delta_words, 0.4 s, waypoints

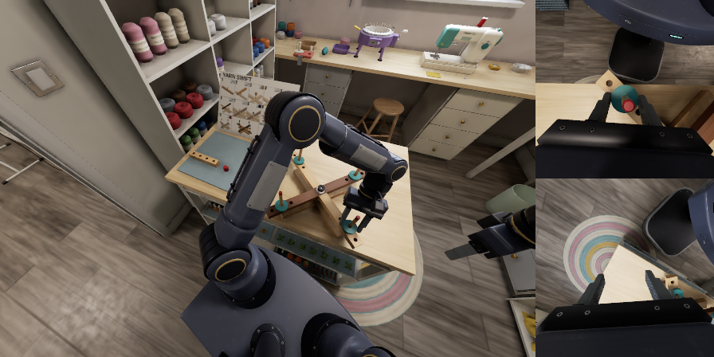R 470 441 113, 0 100 0, -98 0 -22, 70. L 274 567 227, -19 91 -36, -89 -1 45, 47. Base. Head 37 54. Camera 674, 0 81 59, 100 0 0

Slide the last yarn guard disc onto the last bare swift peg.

R tipaway 0 L down 14 away 1 tipaway 0 open 13 B500500500
